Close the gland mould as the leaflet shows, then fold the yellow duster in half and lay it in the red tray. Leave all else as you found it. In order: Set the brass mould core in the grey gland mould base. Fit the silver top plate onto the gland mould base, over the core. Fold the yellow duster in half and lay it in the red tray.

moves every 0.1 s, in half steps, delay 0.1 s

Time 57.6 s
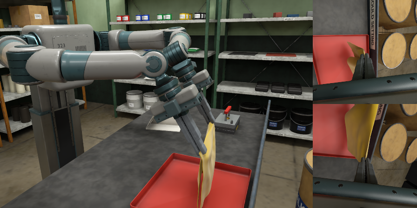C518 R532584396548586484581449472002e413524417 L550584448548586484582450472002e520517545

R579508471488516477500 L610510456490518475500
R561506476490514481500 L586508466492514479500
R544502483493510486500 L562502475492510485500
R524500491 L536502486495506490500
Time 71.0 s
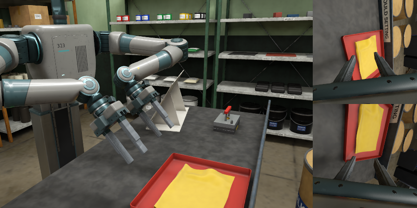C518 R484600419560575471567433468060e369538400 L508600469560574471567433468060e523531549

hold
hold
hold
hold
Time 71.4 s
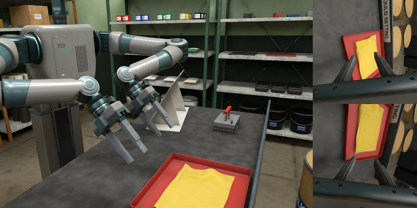C518 R484600419560575471567433468060e369538400 L508600469560574471567433468060e523531549

done
